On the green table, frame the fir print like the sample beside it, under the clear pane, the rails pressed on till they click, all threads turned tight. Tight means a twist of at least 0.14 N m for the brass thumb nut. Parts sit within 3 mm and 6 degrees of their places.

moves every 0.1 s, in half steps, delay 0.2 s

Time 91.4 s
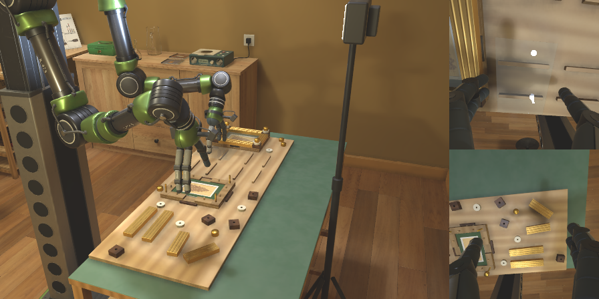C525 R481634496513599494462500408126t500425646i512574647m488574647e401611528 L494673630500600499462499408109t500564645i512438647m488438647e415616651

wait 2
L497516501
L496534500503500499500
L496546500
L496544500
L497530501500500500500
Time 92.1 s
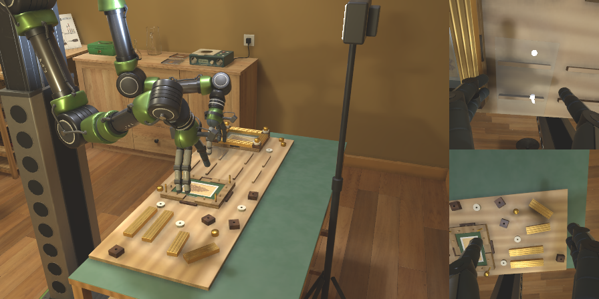C525 R481634496513599494462500408126t500425646i512574647m488574647e401611528 L494675630500600500462500408109t500564645i512438647m488438647e415616651

Lt500495500i500504500m500504500
Li500504500m500504500
Lt500495500i500504500m500504500
Lt500495500i500504500m500504500
Lt500499500i500504500m500499500
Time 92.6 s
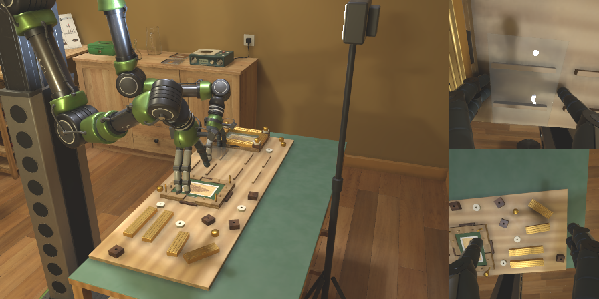C525 R481634496513599494462500408126t500425646i512574647m488574647e401611528 L494681629500600501462501408102t500560645i512441647m488441647e415616651

Lt500496501i500502500m500501500
Lt500493501i500503500m500504500
hold
R495498502502502501500t500504500i500496500m500496500 L499494502t500493501i500505501m500505501
R482500506502520501500t500512500i500488500m500488500 L500472500
R467504512503544503500t500512500 L498444495
R447510517505572504500t500511499i500490499m500490499 L494412474
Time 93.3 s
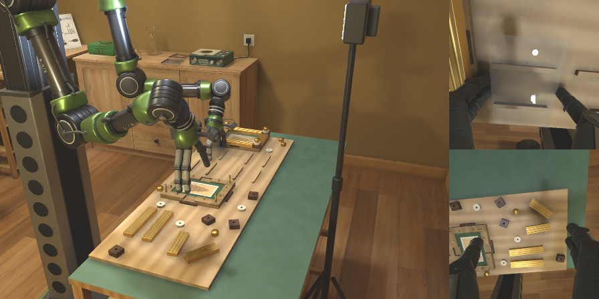C525 R481634496513599495461500408126t500428646i512571647m488571647e401611528 L494681630500600501462500408098t500558645i512443647m488443647e415616651

R432512521506592507500t500511499i500489499m500489499 L487396444499500497500
R423514524508606506500t500511500i500489500m500489500 L478412404
R420518525508614506500t500512500i500488500m500488500 L471442368500500496500
R420524525509618504500t500513500i500487500m500487500 L464474344500500496500
R424534524509618504500t500512500i500488500m500488500 L464490333498500495500
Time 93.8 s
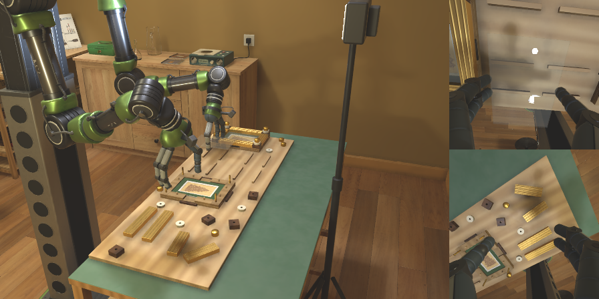C525 R470636499505600493421500439089t500447645i512553646m488553646e389615535 L492665621501600500462501408098t500558645i512442647m488443647e413616650

R430548522510612502500t500512500i500488500m500488500 L464498328498500495500
R435564520509602499500t500512500i500488500m500488500 L463500326496500494500
R443586517507582499500t500501500i500499500m500499500 L463500326
R452606516505562498500t500505500i500496500m500496500 L464504328496500494500
R462622512503538499500i500497500m500497500 L466524340498500495500
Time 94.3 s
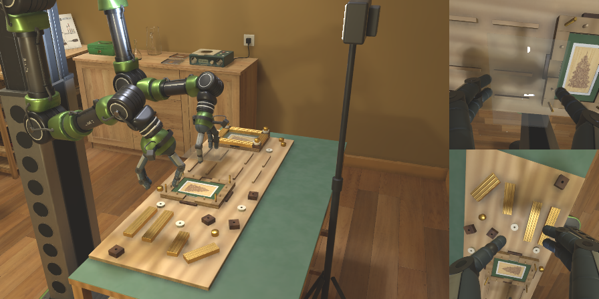C525 R456645504500600499400500510053t500465646i512535647m488535647e371616547 L486663588505600501462502408098t500558645i512442647m488443647e414616647

R470632509502522501500t500505500i500495500m500495500 L470548359498500495500
R480622507500512500500t500504500i500495500m500495500 L477568399
R487604505500510500500t500504500i500497500m500497500 L487572443
R493568506t500501500i500498500m500498500 L495556476
L498532495
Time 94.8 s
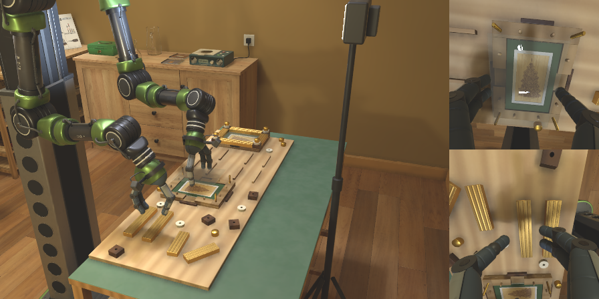C525 R450668505500600501406499533044t500469646i512531647m488531647e359615554 L480670561507600500462503408098t500558645i512442647m488443647e420614638

hold
hold
hold
hold
L500502500
L500504500502500501500
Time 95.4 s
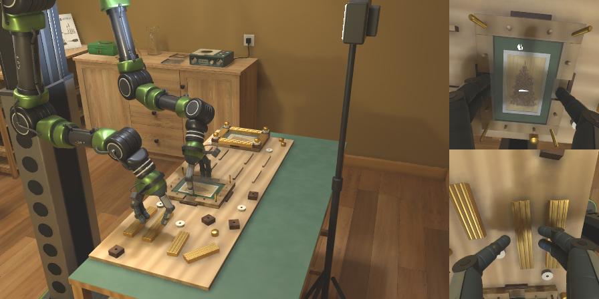C525 R450674506500600501406500535043t500470646i512529647m488529647e358614554 L480676559508600499462502408098t500558645i512442647m488443647e421614636

L502508501
L500510500
hold
L497506503
L495502502
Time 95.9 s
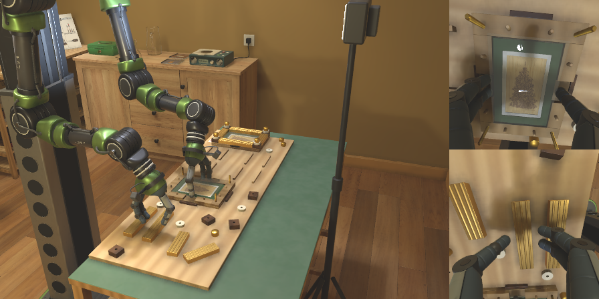C525 R450674506500600501406500535043t500470646i512529647m488529647e358615554 L480677559507600500462503408098t500558645i512442647m488443647e422614636

L494502504
hold
hold
hold
Lt500496500i500504500m500504500
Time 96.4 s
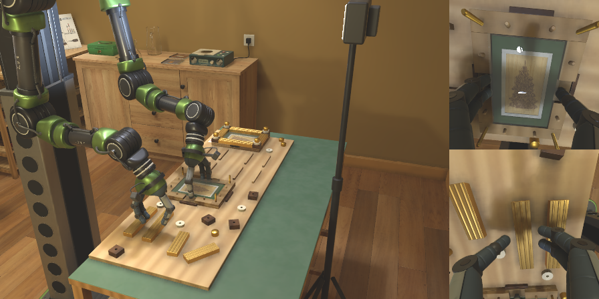C525 R450674506500600501406500535043t500470646i512529647m488529647e358615554 L480678559507600500462503408098t500558645i512442647m488443647e421614636

Lt500499500i500501500m500501500
Lt500501500i500499500m500499500
Lt500502500i500498500m500498500
Lt500503500i500496500m500496500
Lt500503500
Lt500503500m500498500
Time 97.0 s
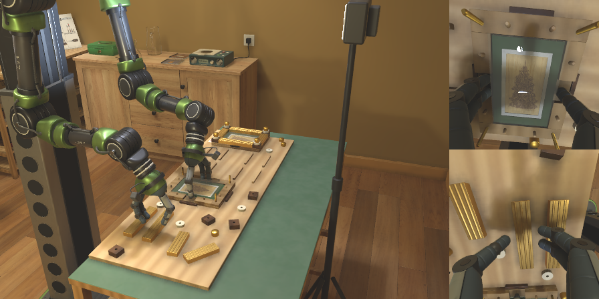C525 R450674506500600501406500535043t500470646i512529647m488529647e358615554 L480678559507600500462503408101t500559645i512441647m488442647e421614636

Lm500499500
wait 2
L498476504
L501452509t500495500i500504500m500504500
L511424531499500502500t500487500i500512500m500511500
L523410560t500487500i500512500m500511500
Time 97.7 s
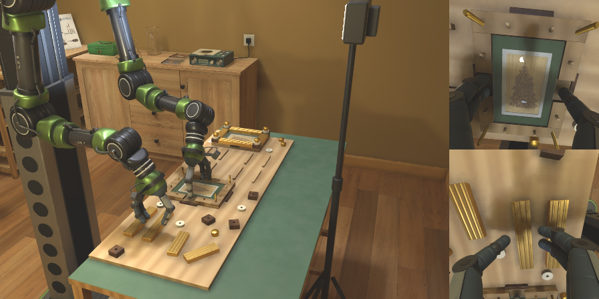C525 R450674506500600501406500535043t500470646i512529647m488529647e358615554 L480677559507600500462503408107t500563645i512438647m488438647e421614636

L536412594500498504500t500488500i500512500m500511500
L547424620500500504500t500488500i500512500m500511500
L553440637501500507500t500488500i500512500m500512500
L556454645501500507500t500488500i500512500m500512500
L558466646501500507500t500488500i500512500m500512500
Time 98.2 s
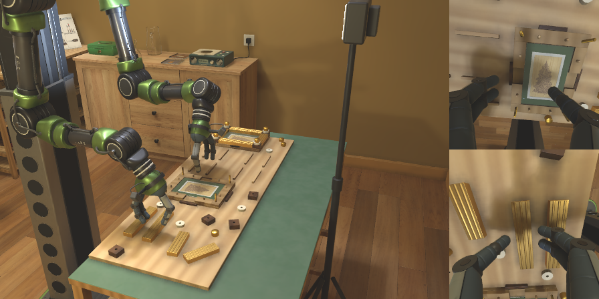C525 R450674506500600501406500535043t500470646i512529647m488529647e358615554 L485661573505600500462502407072t500544645i512456647m488454647e420615640

L554478638500500506500t500495500i500506500m500511500
L544494612t500495500i500505500m500505500
L532510583501500503500t500499500i500501500m500501500
L518514549t500495499i500504499m500502499
L509510525502500501500t500498500i500503500m500503500
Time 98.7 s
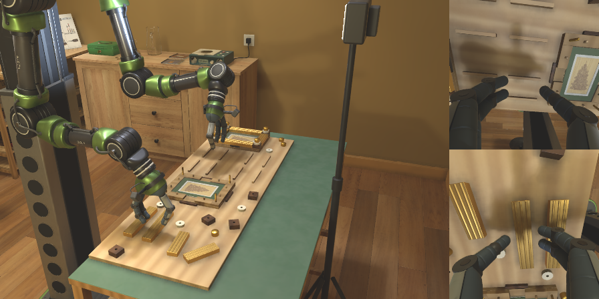C525 R450674506500600501406500535043t500470646i512529647m488529647e358615554 L496656599501600499462499407047t500532645i512468647m488469647e422615645

Lt500497500i500502500m500503500
Lt500501500m500501500
Lt500501500
hold
R498502499
R499518497500502500500
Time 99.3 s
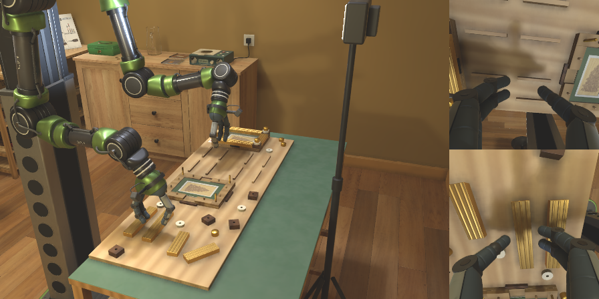C525 R450674506500600501406500535043t500470646i512529647m488529647e358615554 L498658603500600500462500407042t500530645i512470646m488471647e423615646

R500534496498504499500
R500544496
R499542497
R498528499
hold
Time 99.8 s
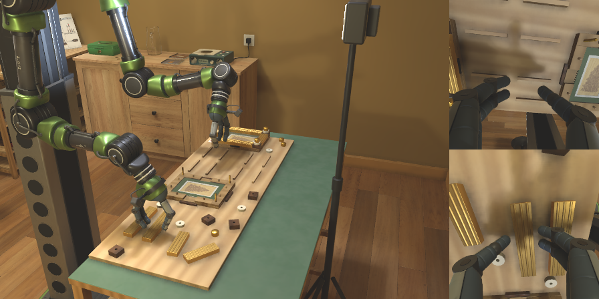C525 R450679505500600500407500536043t500470646i512529647m488529647e359615554 L498658603500600500462500407042t500530645i512470646m488471646e423615646

hold
Ri500499500m500499500
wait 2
R497504501
R497500501t500504500i500496500m500496500
Rt500505500i500495500
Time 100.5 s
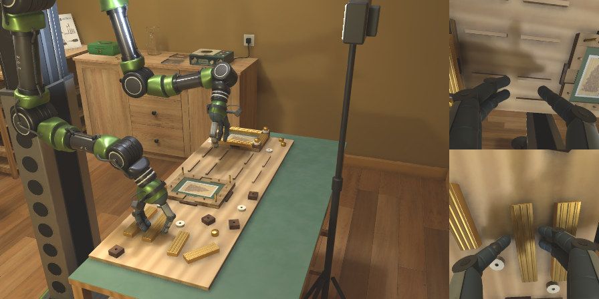C525 R450681505500600500407500537043t500470645i512530646m488530646e359615554 L498658603500600500462500407042t500530645i512470646m488471646e423615646

Rm500495500
R497500503t500505500i500495500m500496500
Rt500505500i500496500m500496500
Rt500505500i500496500m500496500
Rt500505500i500495500m500496500
Rt500506500m500496500
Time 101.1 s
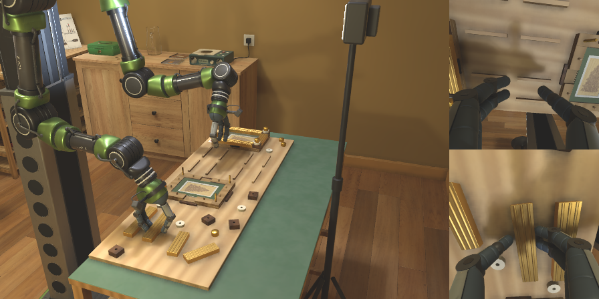C525 R450681505500600500407500537033t500475646i512524646m488525646e359615554 L498658603500600500462500407042t500530645i512470646m488471646e423615646

Rt500501499i500499500m500496500
Rt500503499i500499500m500499500
Rt500507498i500495499m500496499
Rt500512496i500492498m500494498
R497496501500498500500t500513496m500493498
R503478508500492500500i500492497m500492497
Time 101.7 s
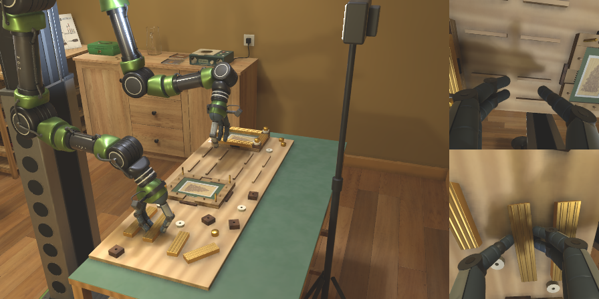C525 R450681505500600500407500537027t500477646i512521647m488521647e359615554 L498658603500600500462500407042t500530645i512470646m488471646e423615646

R510458517500484500500
R525446534500468500500i500491497
R538446553500452500500
R549452569500424500500
R557458581500400500500
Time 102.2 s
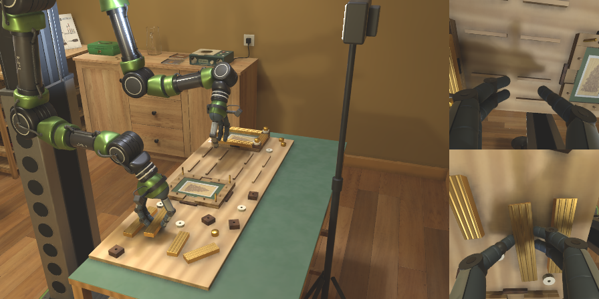C525 R452676507500600500405500530025t500479645i512521646m488521646e359615554 L498658603500600500462500407042t500530645i512470646m488471646e423615646

R564462590503382499500
R572464598503372499500
R573468598503368499500
R571472595503370499500
R565478588503378499500
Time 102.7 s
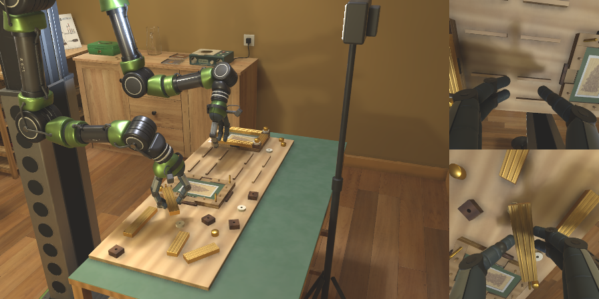C525 R462668522500600499405499468025t500479645i512521646m488521646e366616549 L498658603500600500462500407042t500530645i512470646m488471646e423615646

R557486581503390499500
R546506565503422499500
R534522549
R520524530
R508516517
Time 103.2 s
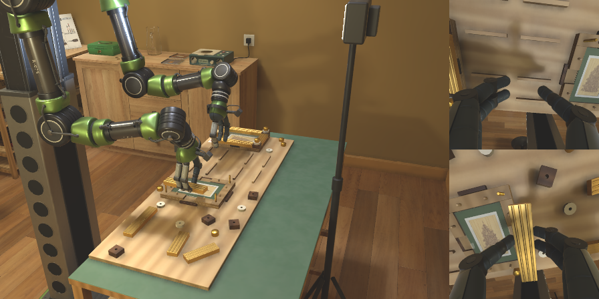C525 R475665539500600499455500411025t500479645i512521646m488521646e383616543 L498658603500600500462500407042t500530645i512470646m488471646e423615646

hold
hold
hold
R497520501500502500500
R499540502
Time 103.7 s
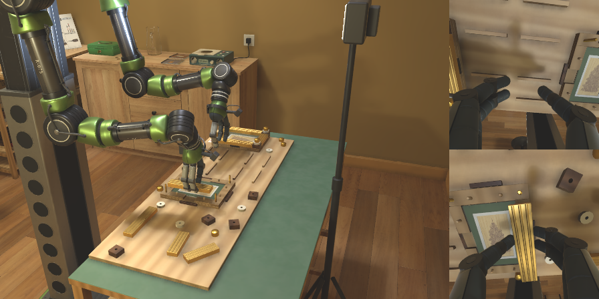C525 R478668543500600500462500408025t500479645i512521646m488521646e386616543 L498658603500600500462500407042t500530645i512470646m488471646e422615646

R499550502499504502500
R499546502
R497532501498502499500
R497518501
hold
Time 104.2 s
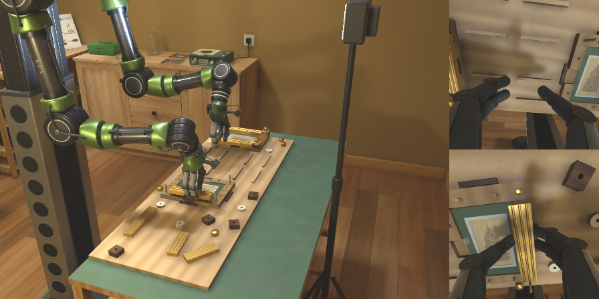C525 R478675543500600500460500408025t500479645i512521646m488521646e386616543 L498658603500600500462500407042t500530645i512470646m488471646e422615646

hold
hold
hold
Rt500507498i500493498m500494499
Rt500502499i500497499m500498499
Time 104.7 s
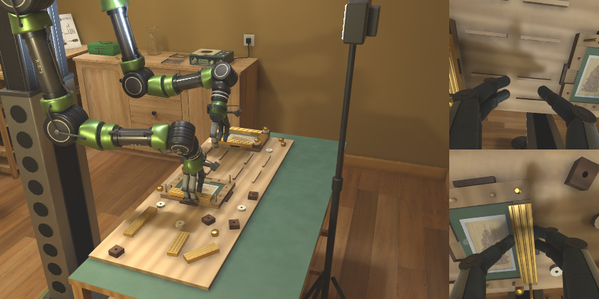C525 R478677543500600500460500408025t500479645i512521646m488521646e386616543 L498658603500600500462500407042t500530645i512470646m488471646e423615646

Rt500499500i500501500m500501500
Rt500498500i500502500m500502500
Rt500497500i500503500m500503500
Rt500496500i500504500m500504500
Rm500503500
hold
R498496499t500498500
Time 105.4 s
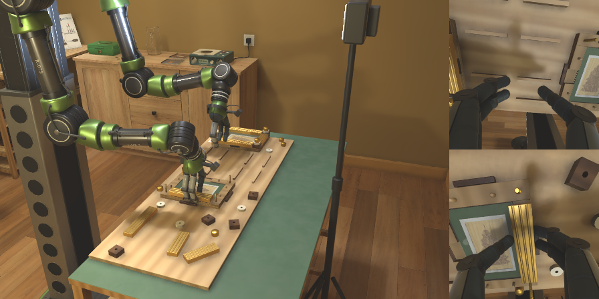C525 R478677543500600500460500408033t500475645i512524647m488525646e386616543 L498658603500600500462500407042t500530645i512470646m488471646e422615646

R498486499i500501500
R498476499t500504500i500496500m500497500
R497472501i500495500m500496500
R497472501i500495500
R492482503t500504500i500495500m500496500
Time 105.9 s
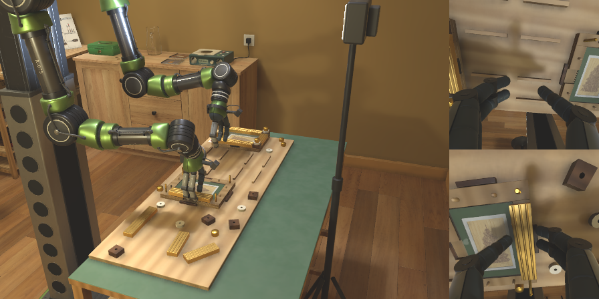C525 R478675543500600500460500408034t500474645i512525647m488525646e386616543 L498658603500600500462500407042t500530645i512470646m488471646e422615646

R487488505t500504500i500495500m500496500
R482496507t500504500i500495500m500496500
R482498507t500504500i500495500m500496500
R480500507t500504500i500495500m500496500
R480502507t500504500i500495500m500496500
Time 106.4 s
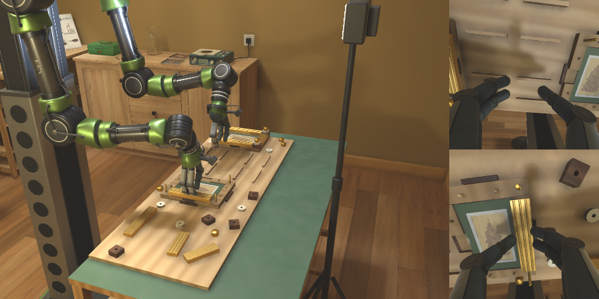C525 R476672544500600499460500408021t500480645i512517647m488519646e384616543 L498658603500600500462500407042t500530645i512470646m488471646e422615646

R484506506t500504500i500495500m500496500
R492510503t500504501i500495500m500496501
R495516502t500504501i500495500m500496501
R497522501t500505500i500495500m500495500
R497528501t500506500i500495500m500494500
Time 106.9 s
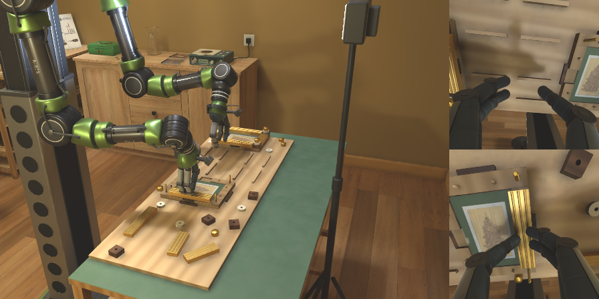C525 R474673545500600499460500408010t500486645i512511647m488514646e381616544 L498658603500600500462500407042t500530645i512470646m488471646e422615646

R496534498t500506500i500496500
R497538497t500506500m500494500
R495544496
R495544496499500502500
hold
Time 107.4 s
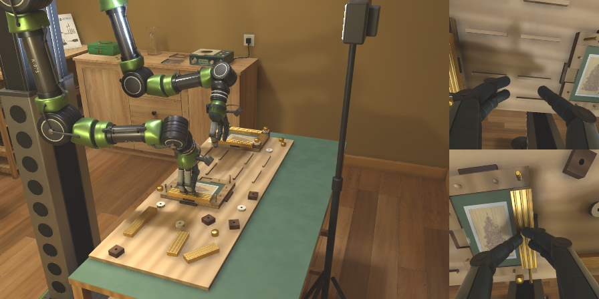C525 R474673545501600500460500408003t500490646i512505647m488514647e382616544 L497658604501600500462500407042t500530645i512470646m488471646e423614646

hold
Rm500496499
Rt500506497i500497498m500495498
Rt500509496i500494497m500491497
Rt500512495i500492496m500488497
R494542493
